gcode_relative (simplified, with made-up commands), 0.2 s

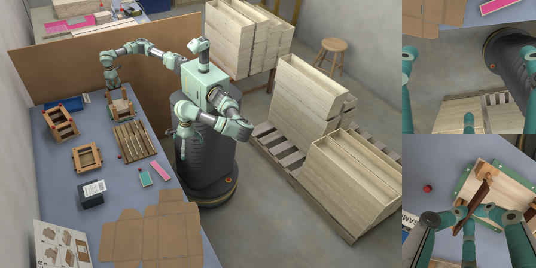R 414 -545 154, -3 -5 -100, 18 98 -6, 10, tips 0 -9 147, 13 8 146, -13 7 147. L 382 353 320, 0 0 -100, 24 -97 0, 142, tips 0 82 147, 71 -41 147, -71 -41 147. Base. Camera 911 1228 1444, -40 -57 -72, -82 58 0

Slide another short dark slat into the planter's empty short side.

T1 G91 G1 X1.1 Y-0.2 Z-3.3 A-0.3 B0.3 C0.1 S0.0
